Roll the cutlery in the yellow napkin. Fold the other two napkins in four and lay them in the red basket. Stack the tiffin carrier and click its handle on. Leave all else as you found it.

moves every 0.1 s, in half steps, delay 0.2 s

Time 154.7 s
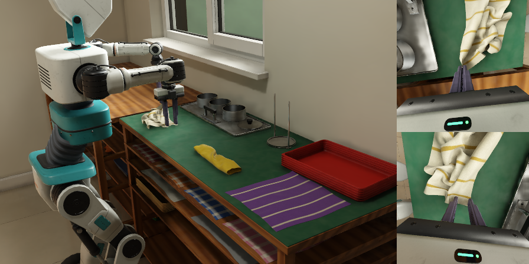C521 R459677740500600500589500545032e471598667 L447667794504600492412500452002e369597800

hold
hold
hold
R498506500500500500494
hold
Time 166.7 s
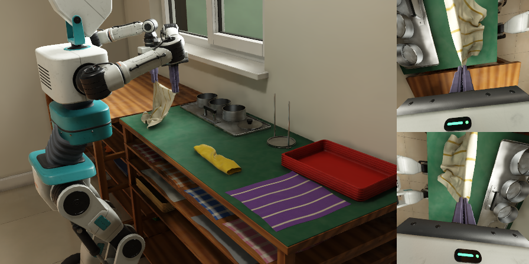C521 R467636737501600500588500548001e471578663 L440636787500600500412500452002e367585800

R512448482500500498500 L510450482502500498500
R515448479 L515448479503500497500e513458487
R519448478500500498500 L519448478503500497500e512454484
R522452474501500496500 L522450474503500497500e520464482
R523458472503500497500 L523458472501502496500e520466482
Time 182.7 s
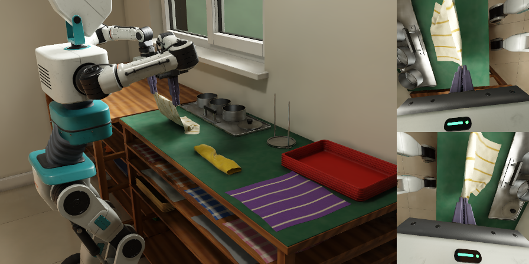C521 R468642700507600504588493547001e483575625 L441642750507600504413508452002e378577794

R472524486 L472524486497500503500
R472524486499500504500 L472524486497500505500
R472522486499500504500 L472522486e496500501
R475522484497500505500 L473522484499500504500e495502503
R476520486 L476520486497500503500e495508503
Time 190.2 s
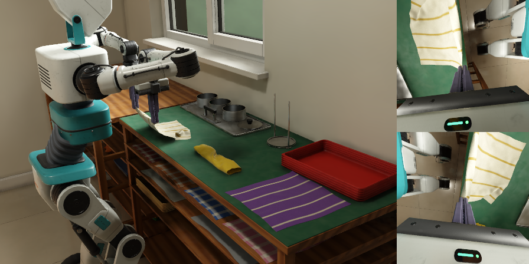C521 R447653683500600501588500548001e484580617 L421653734500600500412500452002e378581795

R504502501500500498500 L507500504502502498500
R509502504501502496500 L517500506503502497500
R515504505504504493500 L524498510504504493500
R521506507505504489500 L532498511505504489500
R523508507505504489500 L536498512507504489500
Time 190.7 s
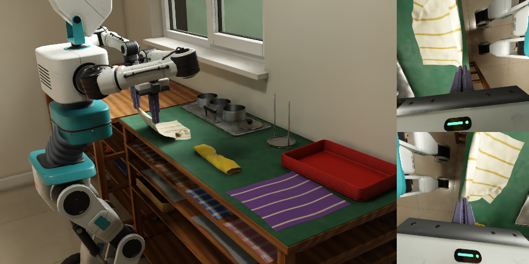C521 R449653683502600502588497547001e484580617 L424653734502600501412502453002e379581795

R523508507505504489500 L538500515507504489500
R525510508505504489500 L538504515507504487500e502494498
R525508508507504487500 L536508514505504487500
R527508508507504487500 L536510512505504487500
R527510508505502487500 L536514512507504487500
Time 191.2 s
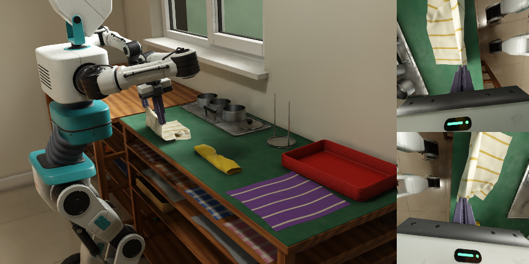C521 R455656685513599506589486543001e484581617 L434653738513599507411515457002e380580794

R527512508505504487500e499494506 L534516512507504487500
R527512508505504487500e499494506 L532514511505504487500
R524512510507504487500e502504502 L532516511505504487500
R524512510507502487500 L530518511505504487500
R525514508505502487500 L530520511505502487500
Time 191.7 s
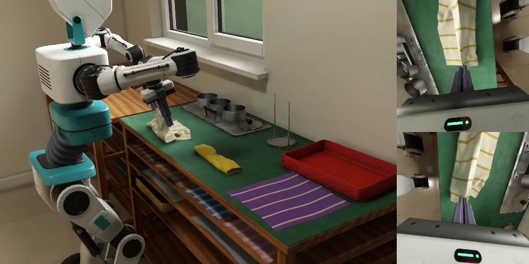C521 R463659688525596511588472539001e484580617 L443657742525596511412527461002e382582794

R523516507505504487500 L528522510507502487500
R521516509507504487500 L527522508507504487500
R519518506505502487500 L525522508505502487500
R517516506505502489500 L521520509505502487500
R515512505504502491500 L517520506505502489500
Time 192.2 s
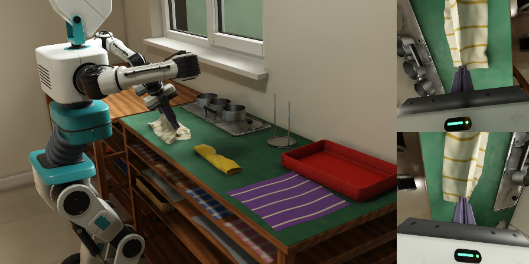C521 R469663690537592515585460535001e485583619 L451663744536592516415540466002e383586793

R510510502504500493500 L513514505502502492500
R506508501501500494500 L508508502501502496500
L504504501500500498500
hold
hold
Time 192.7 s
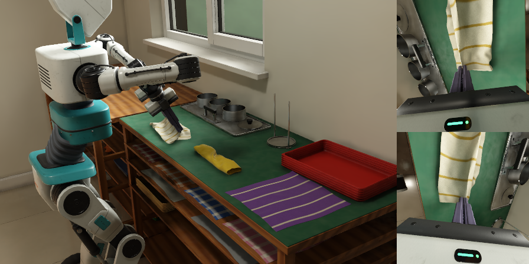C521 R472666691544588517582453533001e485586621 L455667745543589517417546468002e383590794

hold
R503498503502500498500 L500500502500500498500
R505498505503500497500 L502498502503500495500
R505496505503500495500 L503498505504500493500
R506494508504500493500 L503498505502500492500
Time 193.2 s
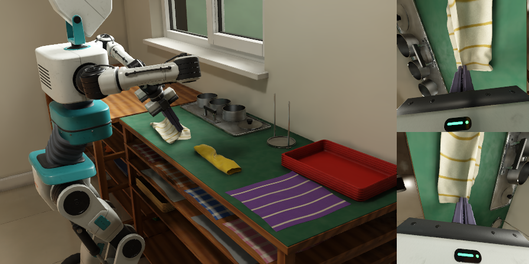C521 R473666691544588518582452532001e485586621 L455667746544588518418548468002e383590794

R510496510504500491500 L505498505502500492500
R510496508504500491500 L505498505504500491500
R511498507504500491500 L505500505504500491500
R513498507504500491500 L505500505504500491500
R514500509504500491500 L507500506504500491500
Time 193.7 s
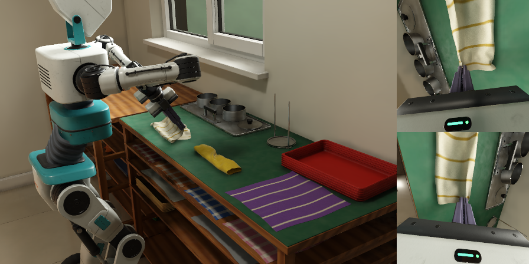C521 R475665693551584521578445531001e485586623 L456667747551584520422555469002e382591794

R515504507504500491500 L507502506504500491500e500504500
R513510505504500491500 L507508506504500491500e502506498
R513512505504500493500 L507510506504500491500
R507516504501500494500 L503512503502500492500
R500520500501500496500 L498514500
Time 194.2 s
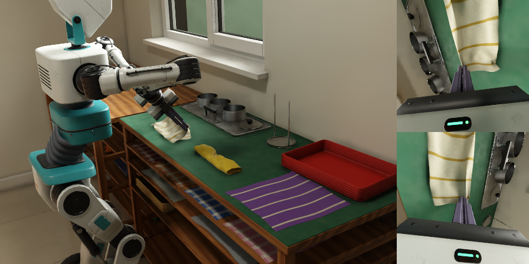C521 R478666695558578524573438528001e485588625 L458668749558578523427562471002e382593795

R492522498e498508516 L495518497
R489522495e499510512 L495518497
R487518495 L495514497
R487514495 L495508497
R491508496 L495506497
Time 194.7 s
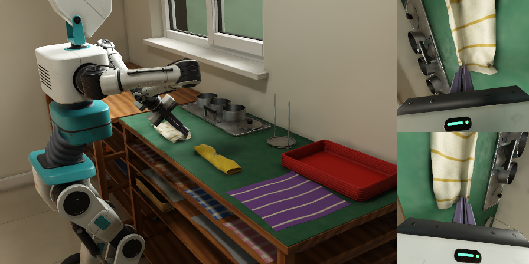C521 R478672695559577524571436528001e485591628 L457672748560577524429564472002e382597795

R493504496 L494504499
hold
hold
hold
hold
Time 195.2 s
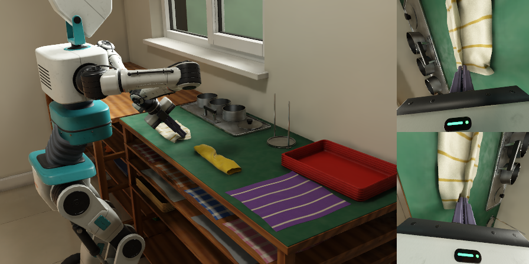C521 R475673694559577524571436528001e485594629 L456673748560577524429564472002e382598795

hold
R500500500500500500517 L500500500500500500516
hold
hold
hold
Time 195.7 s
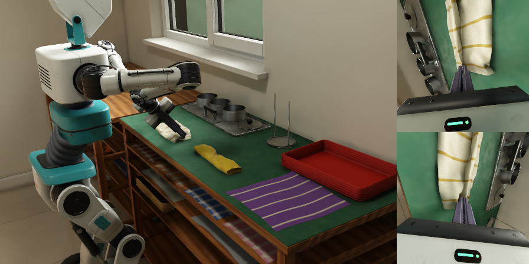C521 R475673694559577524571436528001e485594629 L456673748560577524429564472002e382598795

hold
hold
R498496500 L498496498500500502500
R495492497497502503500 L497492497499500504500
R491486496496502507500 L493488496499500506500
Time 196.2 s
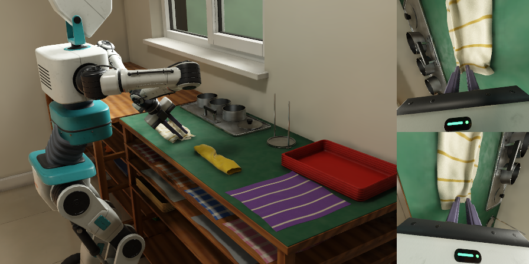C521 R475673694559577524571436528018e485594629 L456673748560577524429564472018e382598795

R489484495496500507500 L491484496496500507500
R491484496496500509500 L491484496496500509500
R491486496496500509500 L491484496497500512500
R493486496496500509500 L493484496498500510500
R493486496496500509500 L493488496496500509500
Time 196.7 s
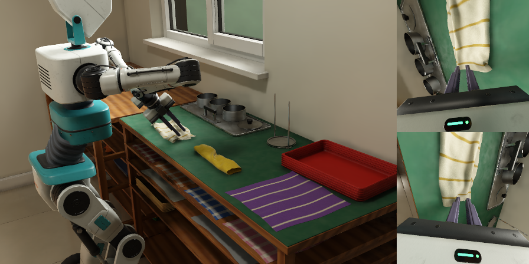C521 R473669693554581521576442530018e485591627 L454669747554581522424558470018e381594795

R494486499495500511500 L494488499495500511500
R495488497495500511500 L494488499495500511500
R497490497496500509500 L495488497496500509500
R496490499496500509500 L495490497496500509500
R496492499496500509500 L496492499496500509500
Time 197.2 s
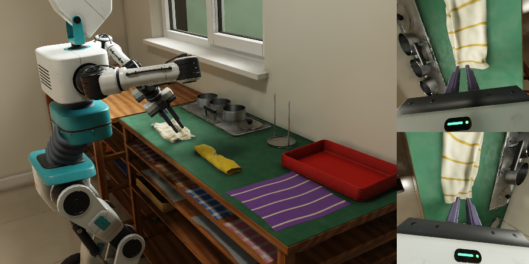C521 R471666692546587518581451532018e485587624 L452666746546587518419549468018e381590795

R498494500498500508500 L498494500496500507500
R498496500499500504500 L498496500
R498498500497500503500 L498498500499500504500
hold
hold
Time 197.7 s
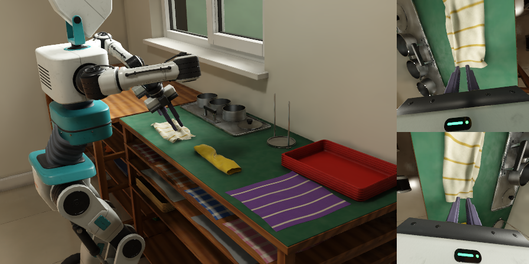C521 R470664692540590516584457533018e485585621 L451664745540590516416543467018e381588795

hold
R503500503500496500500 L498500500498494500500
R507498506498490502503 L498498498496490499503
R510496508493482503500 L497496495494484499500e505494497
R511496513491478504505 L495496493492480498505
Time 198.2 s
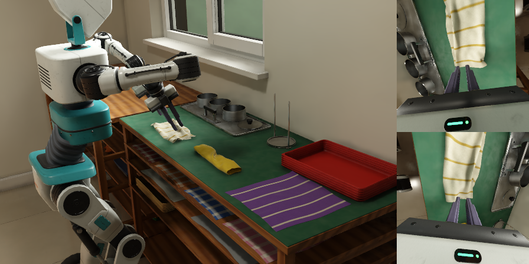C521 R471664692539591516584458536018e485585621 L451664746539591516417542464018e381587795

R513496515491476504500e499486496 L496496491492476498500
R511496515491476504507 L498498491492474500500
R511498515491474504500 L498498491492476500500
R511498517491474504509 L496498489490476498504
R511498517491474504500 L496496489490476498500
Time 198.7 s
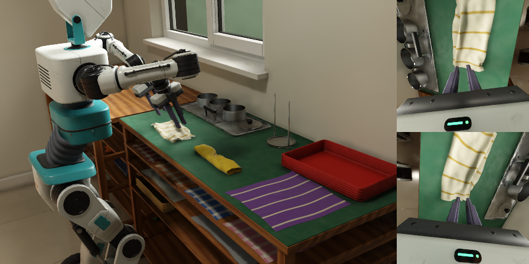C521 R474663696532594515575465556025e485582620 L450663743536592517427540444023e384587793

R508498518490474506500 L499498487492476500500
R509498516490476506500 L499500487492474500500
R509500516493476505504 L497500485490474498504
R506500518493474505500 L497498485490476498500
R504500517491474504500 L499498485492476500503
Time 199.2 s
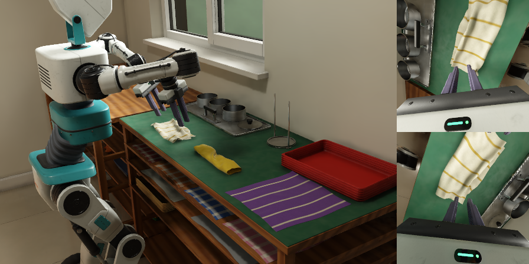C521 R476662701524596513560475576032e485582622 L449662740533593518443535425031e387589791

R505500515491474504500 L499500485492476500500
R505502515491474504504 L499500485490476498500
R504502517491474504500 L498500483490476498500
R504500517491474504500 L498502483490476498504
R504500517493474505500 L500502482491476496500e512502490
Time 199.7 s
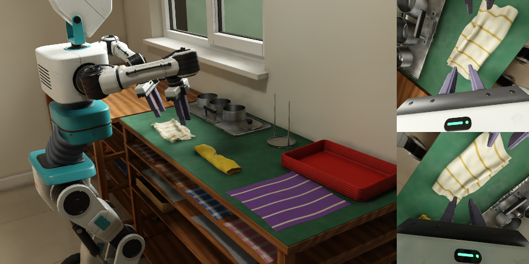C521 R478663705517598510540484590035e484582626 L449662736531594517463528411034e391590789

R502502519495474503504 L502500480491474494500
R502504519497474503500 L502502480491474494500
R500504518497474503500 L502504480491476494504
R500504520495474503500 L503504478491476494500
R500506520495474503504 L501504476491476494500
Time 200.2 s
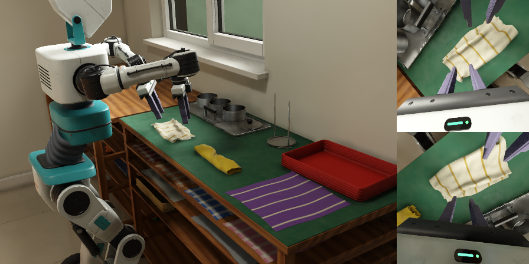C521 R479663710510599508516490598039e484584632 L449662731531594516487521403042e394592787

R499506522495472505500 L503504476489476495500
R499506522495472505500e494500525 L504506472489476495504
R497508524495474503500 L504506472491476494500
R497508524495474503505 L504506472491476494500
R497508524497474503500 L506508473491474494500
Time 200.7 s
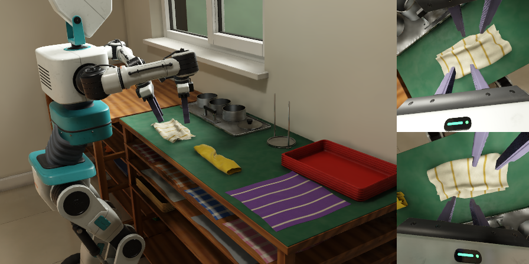C521 R478665716505600505490496599043e483585639 L450664723532594515511512401046e399596783

R495508521497474503500 L506510473491476494503
R494508519495476503500 L504508474491478494500e517506481
R496506518495480503500 L503506478493482496500e514504485
R497506514498486502500 L504504484495488497500
R498504508500492500500 L502502490497492497500
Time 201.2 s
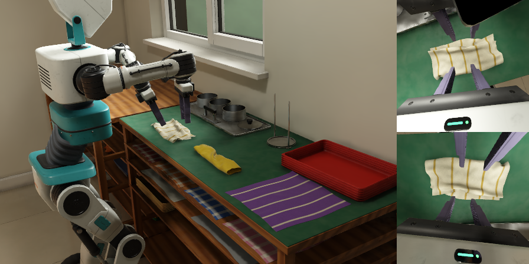C521 R477667722500600501467499594048e481588647 L451666716534593515534503406049e404600778

R499502504500496500500
L500500498
hold
hold
R500504500 L500506500
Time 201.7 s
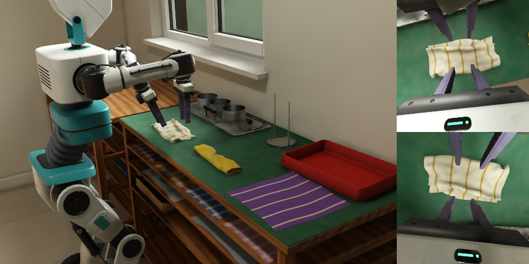C521 R477668724500600500461500592048e480588650 L452666714535593515539500408049e405601776

R498512500 L500514500
R498522500 L500522500
R498526502 L498526500
R498530502 L498528500
R498530500 L498528498
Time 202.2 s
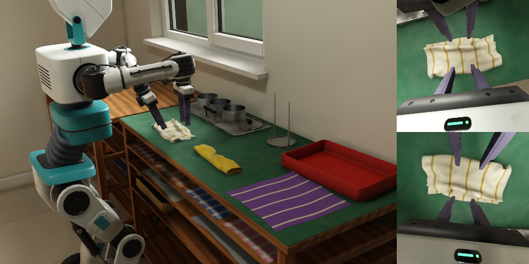C521 R476671724500600500462500592048e480590650 L452670714534593515539500408049e405602776

R498520500 L500522498
R498512500 L500512500
hold
L500502500
hold
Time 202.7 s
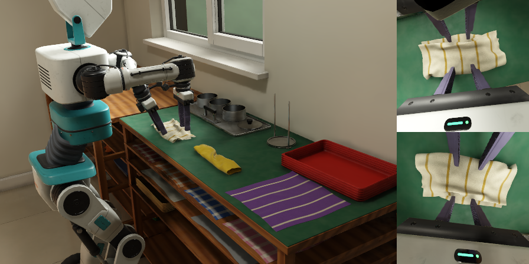C521 R476677724500600500462500592048e480593651 L451675714535593515538500408049e405606775

hold
hold
R500504500 L500502500
R500506500 L502504500
R500508500 L502504500
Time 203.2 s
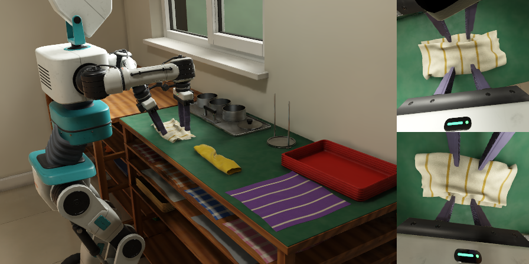C521 R476677724500600500462500592048e480593651 L451676714535593515538500408049e405606775

R500510500 L502506500
hold
L502508502
R500508500500500500500
R500508500500500500494 L502508502500498502493
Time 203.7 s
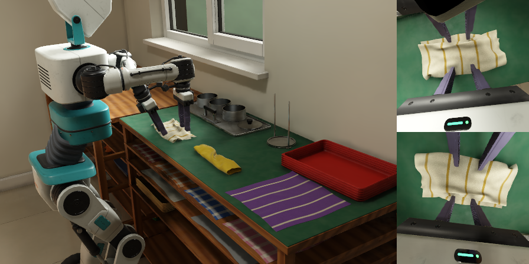C521 R476677724500600500462500592049e480593651 L452676714535593515538500408049e405606775

hold
L502506502500500500500
L502506502500500500504
hold
L502508500
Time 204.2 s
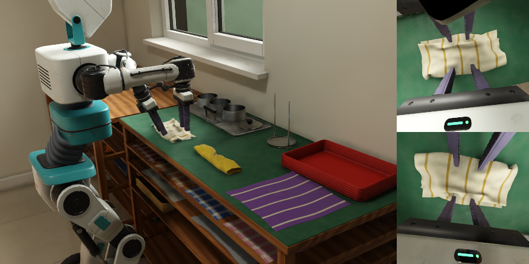C521 R476677724500600501462499592043e480593651 L452676714535593514538500408044e405607776

R500508500500500500493 L502508500500500500494
hold
L502508500500500500493
L502508500500500500504
hold
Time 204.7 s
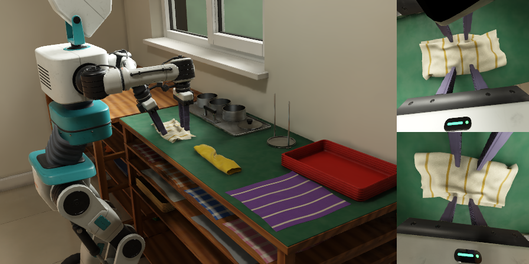C521 R476677724500600501462499592037e480593651 L452676714535593515539500408043e405607775

hold
R500508500498500500493 L500508502500500502492
hold
R500508498500500500500
hold
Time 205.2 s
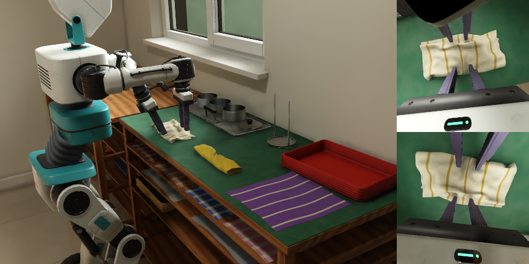C521 R475677724500600500462500592036e480593651 L452676714535593515538500408037e405607775

L502508500
R500508500
R500508500498500500493 L502508502500500500494
hold
R500510498500500500494 L500508502500498500493
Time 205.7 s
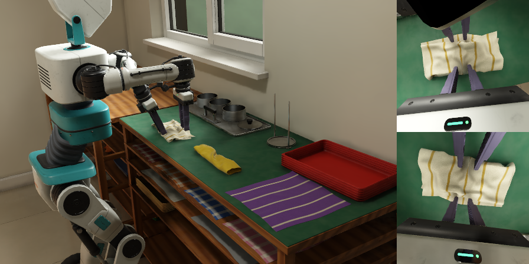C521 R476677724500600501462499592024e480593651 L452676714535593515538500408024e405607775

hold
R500510498500500500492 L500510500500500502493
hold
R500508500498500500496 L500510500500500502495
L500508500
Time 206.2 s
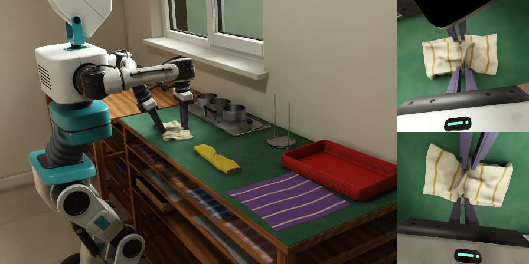C521 R476677724500600501462499592012e480593650 L452676714535593515539500408013e405607775

R500508500500500500500 L498508502500500502495
L498508502500500500495
R502510500 L498508502500500502495
L498508502500500502495
hold
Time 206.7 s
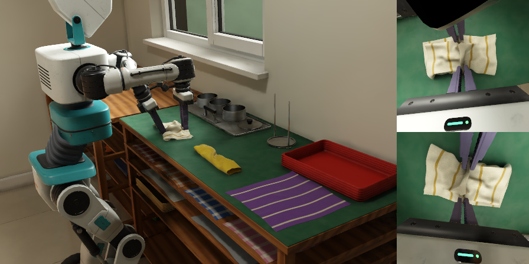C521 R476677724500600501462500592008e480593651 L452676714535592515539500408009e405607775

L497510503
hold
hold
hold
hold
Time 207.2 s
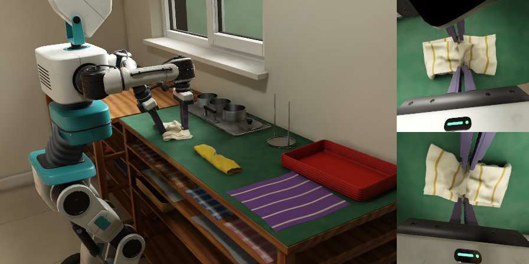C521 R476677724500600500462500592008e480593651 L452676714535592515539500408009e405607775

L497508503
hold
hold
hold
L497510503
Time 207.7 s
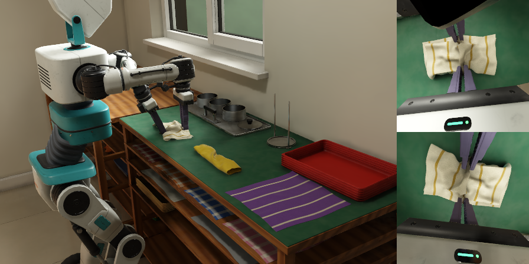C521 R476677724500600500462500592008e480593651 L452676714535592514539500408009e405607775

hold
hold
hold
L497508503
hold
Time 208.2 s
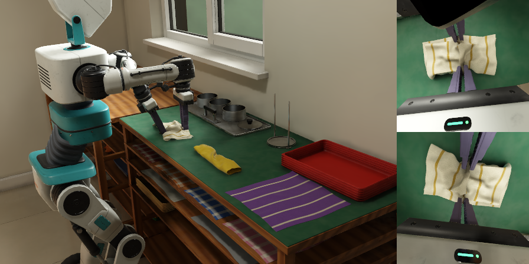C521 R476677724500600500462500592008e480593651 L452676714535592514539500408009e405607775

hold
L497510503
hold
hold
L497508503
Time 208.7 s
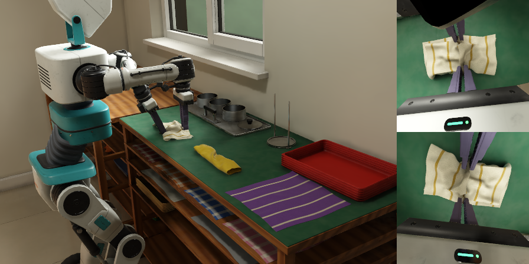C521 R476677724500600500462500592008e480593651 L452676714535592514539500408009e405607775

hold
hold
L497510503
hold
hold
